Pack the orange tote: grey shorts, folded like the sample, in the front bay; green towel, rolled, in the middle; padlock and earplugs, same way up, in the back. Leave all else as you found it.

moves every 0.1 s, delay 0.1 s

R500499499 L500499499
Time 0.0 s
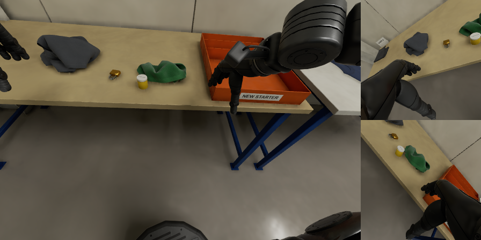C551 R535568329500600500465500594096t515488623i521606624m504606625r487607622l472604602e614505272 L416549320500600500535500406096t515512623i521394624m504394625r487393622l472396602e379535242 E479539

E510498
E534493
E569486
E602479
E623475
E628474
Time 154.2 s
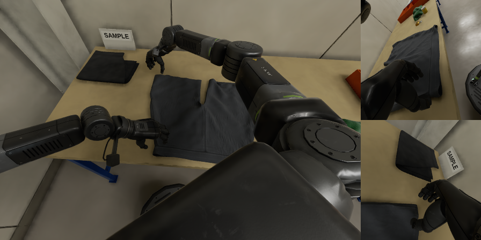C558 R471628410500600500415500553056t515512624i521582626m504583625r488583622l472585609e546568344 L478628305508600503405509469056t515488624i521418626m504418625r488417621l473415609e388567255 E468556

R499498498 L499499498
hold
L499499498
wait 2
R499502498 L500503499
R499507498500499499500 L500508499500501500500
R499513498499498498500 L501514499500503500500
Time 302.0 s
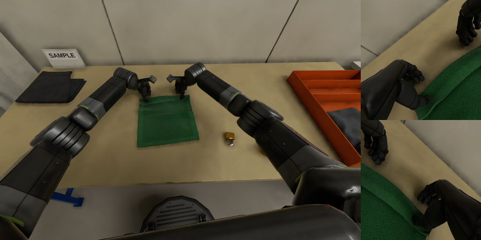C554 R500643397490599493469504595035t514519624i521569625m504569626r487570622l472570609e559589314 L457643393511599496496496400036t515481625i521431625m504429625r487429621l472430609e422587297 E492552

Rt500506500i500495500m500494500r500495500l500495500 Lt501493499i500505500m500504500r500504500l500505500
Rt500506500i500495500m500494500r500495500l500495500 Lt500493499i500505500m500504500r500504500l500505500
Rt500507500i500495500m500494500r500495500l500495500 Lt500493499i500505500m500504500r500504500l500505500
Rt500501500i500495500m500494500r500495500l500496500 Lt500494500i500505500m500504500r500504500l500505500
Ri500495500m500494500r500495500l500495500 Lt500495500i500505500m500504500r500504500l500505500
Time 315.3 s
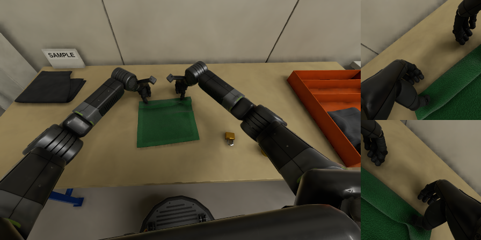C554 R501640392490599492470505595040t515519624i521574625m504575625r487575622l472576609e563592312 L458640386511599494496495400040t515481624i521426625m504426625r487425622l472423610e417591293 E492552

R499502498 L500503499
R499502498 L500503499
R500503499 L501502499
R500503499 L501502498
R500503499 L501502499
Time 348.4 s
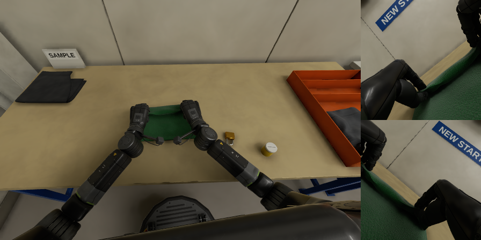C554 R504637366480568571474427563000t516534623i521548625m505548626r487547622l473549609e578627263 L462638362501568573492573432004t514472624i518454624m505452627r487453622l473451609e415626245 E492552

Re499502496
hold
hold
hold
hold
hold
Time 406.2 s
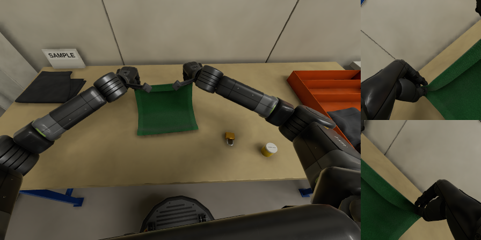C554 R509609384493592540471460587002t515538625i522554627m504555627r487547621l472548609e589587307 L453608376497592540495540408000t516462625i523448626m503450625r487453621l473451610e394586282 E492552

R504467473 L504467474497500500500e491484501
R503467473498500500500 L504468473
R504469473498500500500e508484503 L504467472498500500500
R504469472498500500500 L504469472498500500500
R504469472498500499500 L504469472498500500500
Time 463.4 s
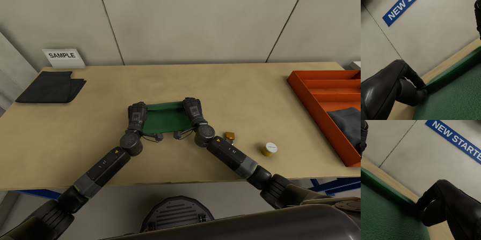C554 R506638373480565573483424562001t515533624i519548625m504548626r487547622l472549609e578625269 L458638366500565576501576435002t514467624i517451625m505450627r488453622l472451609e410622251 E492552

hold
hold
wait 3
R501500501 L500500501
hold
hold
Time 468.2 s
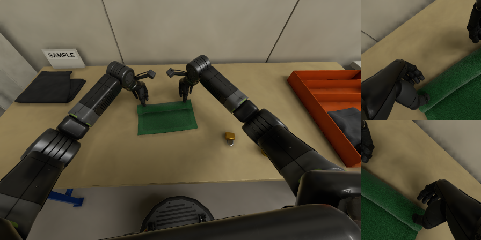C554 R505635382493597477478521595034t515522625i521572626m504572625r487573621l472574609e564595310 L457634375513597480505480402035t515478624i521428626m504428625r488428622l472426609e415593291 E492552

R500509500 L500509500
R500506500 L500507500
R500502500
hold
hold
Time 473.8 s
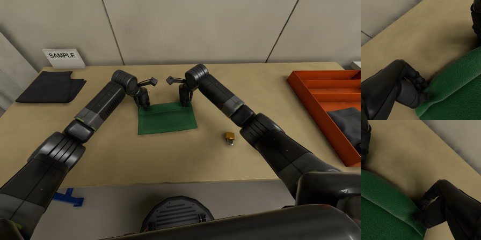C554 R504642382493597478478520595009t514526625i518549625m505549626r487548622l472549609e563598309 L458642375513597480504479402010t515475625i523451625m504450626r487452622l472451609e418596291 E492552

Lt502472492
Rt503528492
Lm502508497
hold
Rm499492496
hold
Rm500491496 Lt502471491
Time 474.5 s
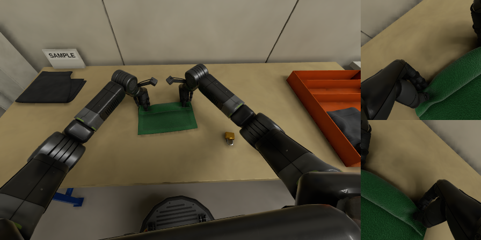C554 R504642382493597478478520595008t514526625i518549625m504549626r487548622l472549609e563598309 L458642375513597480504479402010t515475625i523452625m504450626r487452622l472451609e418596291 E492552

Rt503529491
hold
hold
R502502498501500500500 L500501498502500500500
R503499498503500500500 L500498498504500500500
R503496498506500501500 L500494497507500501500
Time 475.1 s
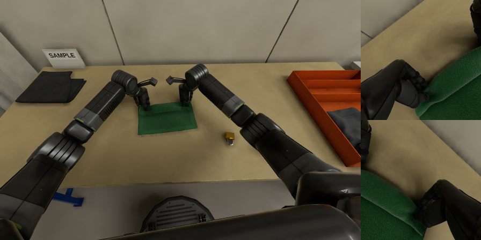C554 R504642381493597479478519596008t514526625i518549625m503549626r487548622l472549609e563598309 L458642375513597481504480402009t515475625i523452625m504450626r487452622l472451609e417596290 E492552

R503492497509501501500 L500491497509500502500
R503489496511501502500 L500489496512500502500
R503487494513500502500 L500487495514500502500
R502487492514500502500 L500487492514500502500m501509495
R502488490514500502500 L501488490514500502500
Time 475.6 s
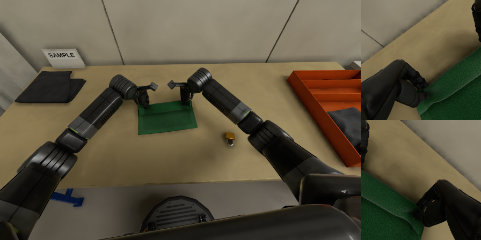C554 R505637380490599496478502598006t514528625i518549625m503549626r487548622l472549609e570602304 L458637374511599499505499400007t515472625i523451625m504450627r487452622l472451609e412599284 E492552

R502491489514500502500 L501490489514500502500
R502493489514500502500 L502492488514500502500
R502494488514500502500r501499499 L501494488514500502500
R501495488514500502500 L502495488514500502500
R502496488514500502500 L501496488514500502500
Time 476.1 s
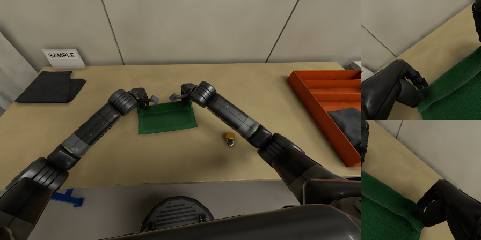C554 R505633376487597520478477595006t514528625i517550625m503550627r487548622l472549609e578608296 L459633369507597524504523403007t515472625i523451625m505450627r487452622l472451609e406605275 E492552

R502497488513500502500 L502497488514500502500
R502497487513500502500 L501498487514500502500
R502498487514500502500 L502498487514500502500
R502499486514500502500e509512477 L502499486514500502500e496511478
R502500486514500502500e507512476 L502500486514500502500e498511478
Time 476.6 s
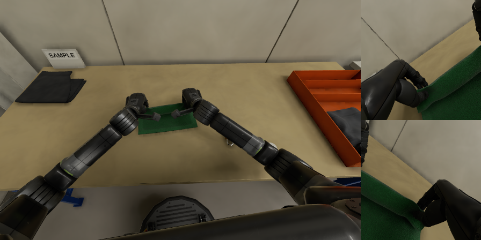C554 R506632371484589543479455587006t514529625i517550625m503550627r487548622l472549609e583614286 L459632364504589546503546411007t515471624i523450625m505450627r487452622l472451609e404612265 E492552

R502501486514500502500e505513474 L501501486514500502500e500513476
R502502486514500502500e502514472 L502502486514500502500
R502504486514500502500e500515470 L502503486514500502500
R502505485514500502500e498515468 L502504485514500502500
R502506485513501502500e496514469 L502506485512500502500
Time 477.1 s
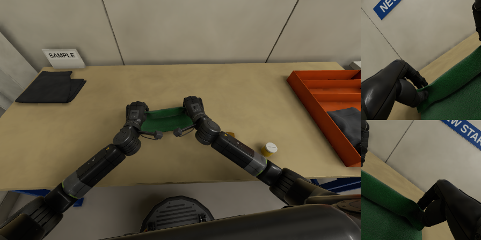C554 R507633365481576562481435573006t514529625i517551625m503550627r487548622l472549609e585621273 L460632358501575566501566425006t515471624i523450626m505450627r487452622l472451609e404618253 E492552

R502506486510501502500e495511471 L502507486510500501500
R502507488507500501500 L502508488507500501500
R502508490505500500500 L502508490505500501500t502476492
R501507493503500500500 L501507492503500501500
R501505495502500500500 L500505495502500500500
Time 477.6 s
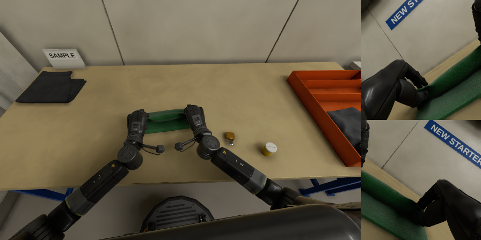C554 R508636359480566573483425564006t515530625i517551626m503550627r487548622l472549609e583626260 L461636353500565576500576435006t515471624i523450626m505449627r487452622l472451609e407623242 E492552

hold
R500501499 L500501500
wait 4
R500501501
hold
hold
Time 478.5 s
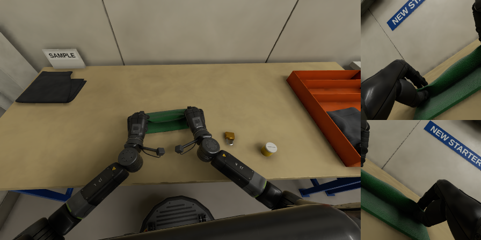C554 R508637358480565573483424563006t515530625i517551626m503550627r487548622l472549609e583627257 L461637352500564577500577436006t515471624i523450626m505449627r487451622l472451609e408624241 E492552

R500500501
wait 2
R499498502t502522493i502486495m502493496r500501500l500502500 L500499502t502478494i496512495m499507496r500499500l500499501
R498497502t501512497i503497499m501503498r499508500l499507500 L500498503t501488497i498500499m499497498r500492501l497491501
R498497502t501500499i502511500m501514500r500517500l499518501 Lt500500499i500487500m499485501r500485500l499484501
Rt500496500i502516500m500515499l500517500 Lt501505500i500484499m500484498r500483499l500483500
R500498497t500494500i502517498m500516499r501509499l501511500 L501498497t501507500i499485498m500487498r501487499
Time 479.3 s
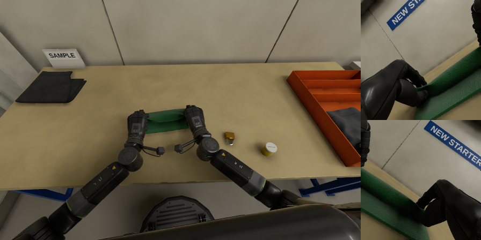C554 R507637359480565573483424563010t515530624i520554627m504556627r487555622l471556610e582627258 L461637352500564576500576436010t514469624i522445626m504443627r487444623l470443610e408624241 E492552

R500498493i502514498m500508498r500507500l501507499 L502497493499500500500i499490499l501493499
R501497490499500500500t500498500i501505500m500503499 L502497489498500500500t500502500i500497500m500498499l501496499
R502496489497500500500i500500501m500499500 L501497489496500500500
R502493492494500500500i500497501 L500493492493500499500m500501500
R501489496491500499500 L500488496491500498500i500501500
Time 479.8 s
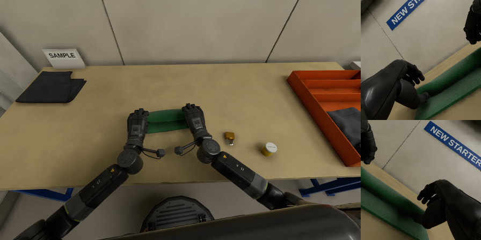C554 R507636355480566572483425564030t515525624i521571625m504569625r487568622l472570609e584626256 L462636349500567575500575433030t515475624i521430625m504431625r488431622l472430609e407623239 E492552

R500486501488500498500i500499500 L500486501488500498500
R499486504485500498500 L500486504486500498500
R499486506485500498500 L499486506485500498500
R499487508485500498500 L499488508485500498500
R498489509484500498500 L499489510484500498500
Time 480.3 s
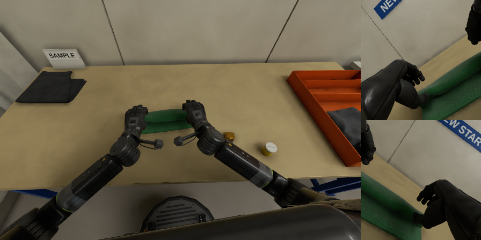C554 R508630355482580557481440578028t515525624i521568626m504568625r487569622l472570609e587622267 L462630348502580559502559419029t515475624i521431625m504432625r488431622l472429609e403619247 E492552

R498491510483500498500e496486534 L499491510484500498500
R498494509483500497500 L499494509483500498500
R499497508484500497500 L499497508483500497500
R498498508484499498500 L499498508483500497500e501486526
R499498508483500498500 L499498508484500498500
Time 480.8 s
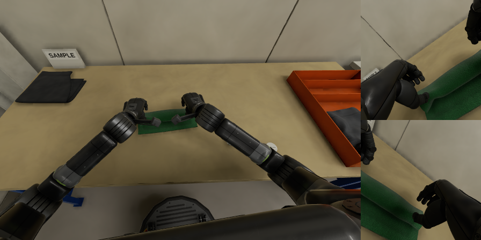C554 R507627358486594532479466592028t515525624i521568626m504568625r487569622l472570609e584616283 L461627352506594534504534406029t515475624i521431625m504432625r488431622l472429609e403613261 E492552

R499498508483500498500 L499498507484500498500
R499499507484500498500 L499498507484500498500
R500499506485500498500 L499498506484500497500
R499498505486500498500 L499498506486500498500
R500498504489500498500 L500498504489500498500
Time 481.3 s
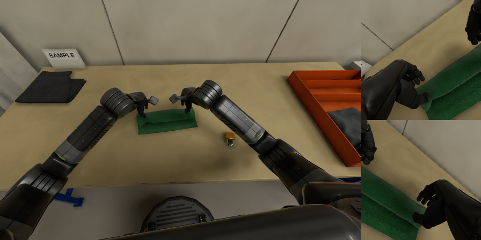C554 R507628361489599503478494597028t515525624i521568626m504568625r487569622l472570609e578610293 L461627355510599506505505400029t515475624i521431625m504432625r488431622l472429609e406607273 E492552

R499498502492500499500 L500499502492500499500
L500499500
R500499500
hold
hold
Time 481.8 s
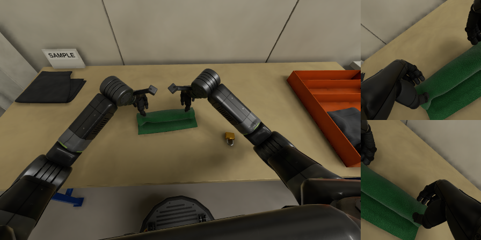C554 R506627362490599491478507597028t515525624i521568626m504568625r487569622l472570609e575608298 L461627355511599494505493400029t515475624i521431625m504432625r488431622l472429609e408605277 E492552

hold
R500499499
hold
R500498498
hold
R500498498
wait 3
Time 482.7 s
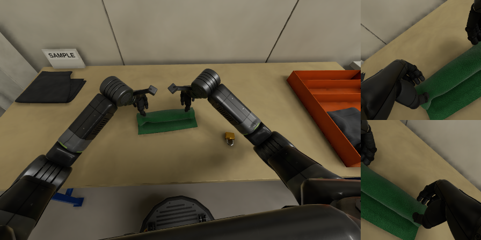C554 R506627362490599491478506597028t515525624i521568626m504568625r487569622l472570609e575608297 L461627355511599494505493400029t515475624i521431625m504432625r488431622l472429609e408605277 E492552

R501499496502499500500t500506500i500494500m500495500r500494500l500495500 L501499496502501500500t500496500i500504500m500505500r500505500l500505500
R501500493504498501500t500510500 L502500493505502500500t500490500i500510500m500510500
R501501489507498501500t500505500i500494500m500494500r500494500l500495500 L503501489508502501500t500496500i500501500m501500500
R500502486510497502500t500504500i500494500m500494500r500494500l500495500 L504501486510502501500t501485496i499507498m500503499r500505500l500505500
R500503484512497502500t500500499i500498500m500499500l500495500 L505503484511503501500t500499500i500503500m500503500
R501504484512497502500t501509498i499495499m500498499 L506505483512503501500t500499501i500503501m500504501r500505500l500504500
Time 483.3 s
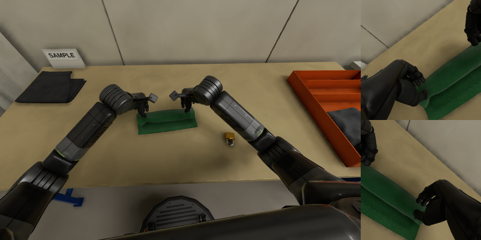C554 R506628358489599500475497597015t515532624i521562626m504562626r487562622l472565609e579610293 L462628352510599503502503400016t515467624i521437625m504436625r488436622l472435609e406607272 E492552

R500506484512498502500t500501500i500498500m500498500 L506506484512502501500t499503502i500501501m500504501
R500508484511499502500t500503499i500496499m500498499 L506507484512501501500t500497499i500502499m500501499
R499509485510500502500t500510497i500493498m500495499 L505509485511500501500t502483494i500510497m500505498
R500510487509500502500t499500500i500499500m500499500 L505511487510500501500t500498500i500501500m500501500
R500512490507500501500t500505499i500497499m500498500e508506483 L505512490507500501500t501493498i500504499m500503499
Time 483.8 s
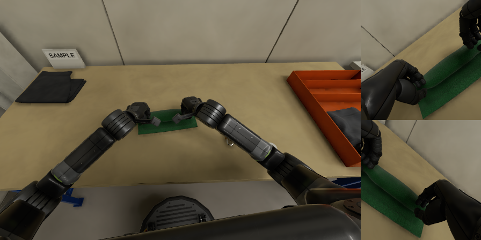C554 R506631352485597520473477593004t516538623i521556625m504558625r487559622l472561609e585616282 L464631345509597523499523403004t515461623i521443624m504442624r488441622l472439609e402613260 E492552

R500514492505500501500t499494502i500504501m500501501 L504513492504500501500t500496499
R500515496 L502514495502500500500t499506502i500498501m500499501
R500514498t500495502i500504501 L500514498t499508503
R500510499m500501500 L499510499i500497501e498500497
R500507499 L500508500m500499500
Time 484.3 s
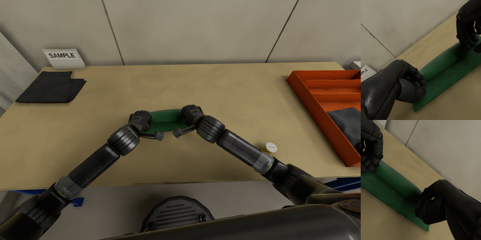C554 R506638349484595527473469591007t515536624i521558625m504558625r487559622l472561609e587619275 L466638342508595530499531405004t515461624i521443625m504443625r488441622l472439609e403617254 E492552

R500504500 L500504500
R500501500
hold
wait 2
R500500500 L500500500
R500501501 L500501501
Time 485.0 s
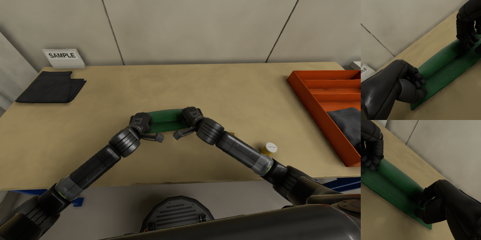C554 R506640348484595527473470591008t515535625i521558625m504558625r487559622l472561609e587619274 L466640342508595530499530405008t515464625i521442625m504442625r488441622l472439609e402617253 E492552

R500502501 L500502501
R499502501 L500502501
R499502500 L500502500
R499502500 L500502500
R500502500 L500502501
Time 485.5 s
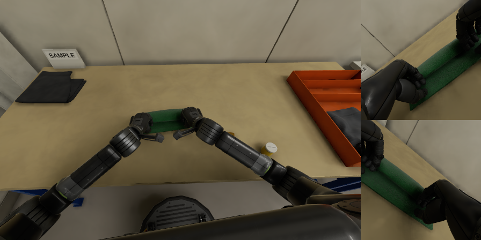C554 R506641349484595527473469591008t515535625i521558625m504558625r487559622l472561609e587619274 L466641343508595530499530405008t515464625i521442625m504442625r488441622l472439609e403617253 E492552

R500502500 L501502501
R500502501 L500502501
hold
hold
Lt501502500
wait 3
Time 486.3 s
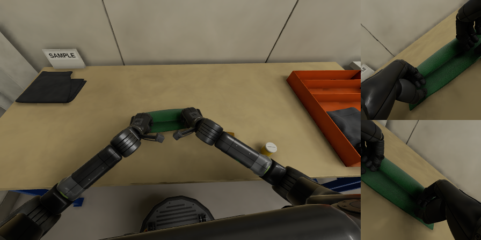C554 R506642349484595527473469591007t515536624i521558625m504558625r487559622l472561609e587619274 L466642343508595530499531405007t515464624i521442625m504442625r488441622l472439609e403617253 E492552

Rt500496500i500503500m500502500r500503500l500503500 Lt501506500i500497500m500496500r500496500l500497500
R500501501498500499500t500489500i500508500m500508500r500508500l500508500 L500501501498500500500t501513500i500491500m500491500r500491500l500491500
R499502503497500499500t500482499i500513500m500513500r501508499l499512500 L500502502497500500500t501520500i500487500m500487500r500488500l500490500
R499501503496500499500t499481499r500509500l500510500 L500501503496500499500t500521500r500490500l500490500
R500501502496500499500t499482500i500506500m500506500r500509500 L500502502496500499500t500519500
R500502501496500499500t499485501r500508500l501502500 L500503502495500500500t500516501
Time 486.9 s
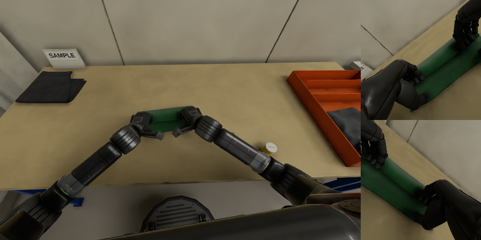C554 R506642350485596523473473593031t515525622i521570625m504571625r488568621l472573609e586619276 L466642344509596527499527404032t516476622i521429625m504429625r488429622l472427609e403617255 E492552

R500502502496500500500r500504500 L500503501495500500500
R500502502495500500500t500493502r500498500l500499500 L500502501495500500500t499501502i500501500m500501500r500504500l500504500
R500502502495500499500t500504501i500498500m500499500r500492500l500494500 L500502501496500499500t500490500i500505499m500503499r500505500l500506500
R500502502496500499500t501511499i500495499m500497499 L500502501496500499500t500482498i500509498m500504499
R500502502497501499500t501518497i500492498m500495499 L499502502496500500500t501481496i500508498m500504499
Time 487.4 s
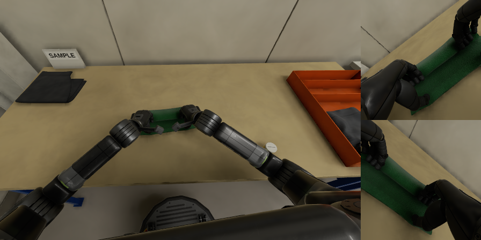C554 R505642351486598516473481594034t515521624i521570625m504571625r488569622l472570609e585618279 L466642345510598520499520402031t516476623i521431625m504430625r488432622l472430609e404616258 E492552

R500501502 Lt500490499m500503500r500503500l501502500
R500499501499500500500t500505500i500497500r500498500l500498500 L499500501499500500500t500500501i500501501r499504500l500503500
Rt499498501r500497500l500497500 L500500500t499506502i500499501r499504500l500504500
Rt499495502i500501501m500499500r500496500l500496500 Lm500502501r500504500l500504500
Rt499495502m500499501 Lt499505502i500499501r500503500l500503500
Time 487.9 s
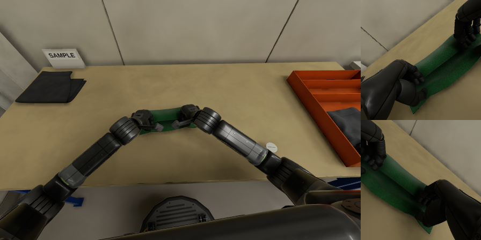C554 R505642351486598513473483595016t516534622i521563624m504566624r488564621l472566609e584617280 L466642345510598517499517401016t516466622i521437624m504434624r487437622l472435609e404615260 E492552

Rr500498500l500498500 L500500499t500504502
Rt500497501r500498500l500498500 Lt500504501r500502500l500502500
Rm500499500r500498500 Lt500503501i500501500m500501500r500502500l500502500
Rt500497501i500500501r500499500
Rt500494501i500505501m500504500r500505501l500505501 Lt500507501i500496500m500496500r500495501l500495501
Rt500488501i500511501m500510501r500510500l500512501 Lt499513501i500489500m500489500r500487500l499488501
Rt500486500i500513500m500513500r500516500l500515500 Lt499516501i500486500m500486500r500482500l500483500
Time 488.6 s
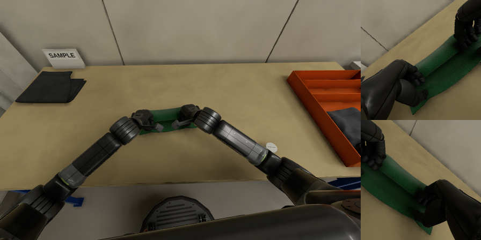C554 R505642351486598514473483595021t515529624i521565625m504565625r488561622l472563610e584617280 L466642345510598517499517401018t516469623i521436625m504436625r487440622l472438609e404615260 E492552

Rt499487500i500510500r500511500l501511499 Lt499516501l500486499
Rt499488500r500510500l501508499 Lt500514500r500492500l501491499
Rt499490500r500505500 Lt500513500
Rt499490500l500503500 Lt500513500
Lt500512501
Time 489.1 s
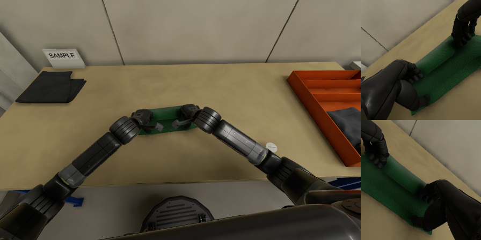C554 R505642351486598514473483595046t515517624i521578626m504578625r488578622l473580609e584617280 L466642345510598517499517401044t515481623i521422625m504422625r487422622l472419609e404615260 E492552

hold
Rt499494501
R500502499 Lt499508501
hold
R500503499
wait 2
L500503499
Rt498495501 Lt498507500
Rt498496501
Lt498506500
R500503499
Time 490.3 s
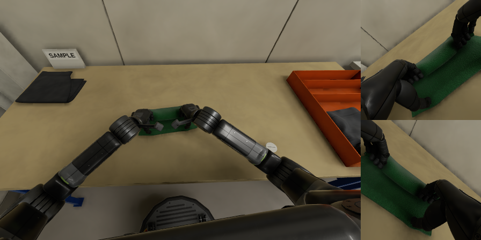C554 R505642352486598514473483595048t515515625i521578626m504578625r488579622l473581609e584617281 L466641346510598517499517401050t515486625i521422625m504422625r487422622l472419609e404615260 E492552

Lt498505500
hold
Rt499496500
Lt498505500
Rt499498500i500499500m500499501r500499500 Lt499503500i500501500m500501500r500501500l500501500
R501501498t500501499r500495500l500495500 L499501497t500496500i500504500m500504500r500503500l500504500
R502498496t501516497i500492499m500496499r500494500l500493500 L498498495
R502492496500500500500t502529493i499484497m500492498r500494500l500493500 L498492495500500500500i500501500m500501500r500505500l500506500
R502484498498500500500t502531491i499482496m500491497r500495500l500495500 L498485498498499499500t500485497i500507499m500504499r500505500l500506500
R502479501495500500500t499491502i500503501m500500501r500498500l500499500 L498479501495499499500t502474494i499513498m500507499r500505500
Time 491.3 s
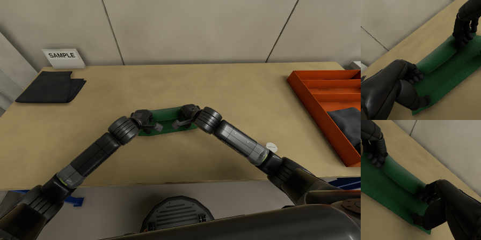C554 R506641350486598513473484595029t516528623i521571625m504574625r488573622l473575609e585617280 L465641344510598516499516401042t515482624i521425625m504425625r487425622l472423609e403615259 E492552

R502478504492501499500i501511502r500503500l500503500 L497478504492499499500t500501500i500499500m500500501r500501500l500499500
R501481508491502498500 L497481507491498499500i500495501m500498501r500496500l500496500
R500489506 L497489506494498500500r500496500
hold
Lm500499500
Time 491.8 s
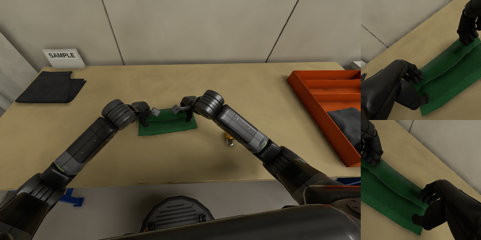C554 R507632352488599503475495597039t515520624i521574625m504574626r488575622l473576609e582613288 L464632346511599505502505400037t515479624i521427625m504426625r487426622l472424609e405611267 E492552

R500498499500500500500 L501499499
hold
hold
hold
R500497502498501500500t500502500i500501500m500499500r500498500l500499500 L499497502498499500500t500499500m500501500r500502500l500502500
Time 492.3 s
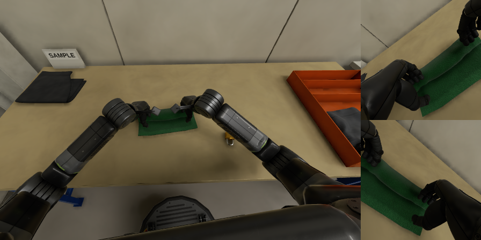C554 R507632352488599502475495597040t515520624i521575625m504574626r488575622l473576609e581613288 L464632346510599505502505400040t515481624i521426625m504425625r487425622l472423609e405611267 E492552

R500494505496502499500t501507499i500498500m500498499 L498494506496499500500t500494500i500503500m500502500
R499493510494502498500t500502500i500499500m500499500 L497492511494498500500t500498500i500501500
R499494514493502498500t500503500m500499500l500499500 L496493515493498499500t500495500i500502500
R499496519492502498500t500498500i500499500 L494496519492499499500t500502500i500499500
R500498522491501499500t500498500 L493498521491500499500
